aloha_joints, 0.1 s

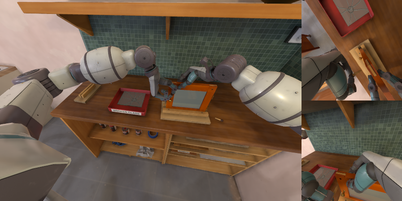R joints 75 38 -64 110 63 -58 66, 660 66 237, -14 56 -82, 97 25 1, 14, tips 24 40 153, 32 73 155, 6 74 154. L joints 77 56 -66 120 96 -76 167, 570 83 223, 18 -89 -42, 20 -39 90, 1, tips 24 -42 133, 27 -71 135, 9 -56 78. Torso joints 562. Base. Head 22 43. Camera 112 30 605, 68 27 -69, 37 -93 0
[1.352, 0.977, -1.147, 2.093, 1.668, -1.325, 2.909, 0.01, 0.024, -0.042, 0.133, 0.027, -0.071, 0.135, 0.009, -0.056, 0.078, 1.315, 0.662, -1.121, 1.925, 1.106, -1.018, 1.148, 0.11, 0.024, 0.040, 0.153, 0.032, 0.073, 0.155, 0.006, 0.074, 0.154, 0.562, 0.000, 0.000, 0.000, 0.381, 0.756]

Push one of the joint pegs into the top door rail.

[1.355, 0.975, -1.145, 2.084, 1.671, -1.328, 2.902, 0.00, 0.026, -0.050, 0.130, 0.028, -0.062, 0.130, 0.009, -0.056, 0.078, 1.311, 0.659, -1.127, 1.923, 1.098, -1.019, 1.149, 0.00, 0.026, 0.073, 0.140, 0.029, 0.049, 0.145, 0.006, 0.065, 0.150, 0.561, 0.000, 0.000, 0.000, 0.381, 0.756]
